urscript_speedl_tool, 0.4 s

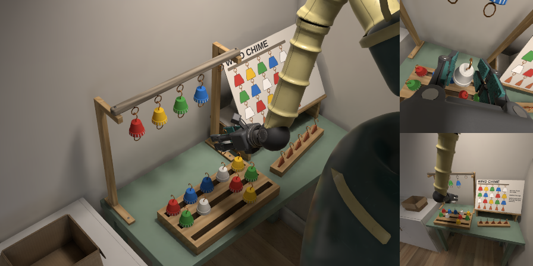R 81 1129 1271, -55 58 60, 74 1 68, 45. Camera 1403, 0 66 75, 100 -1 0

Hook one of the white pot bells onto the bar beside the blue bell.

speedl(in_tool([0.194, 0.131, 0.003, -0.02, 0.02, 0.00]), a=5)
rq_move(174)
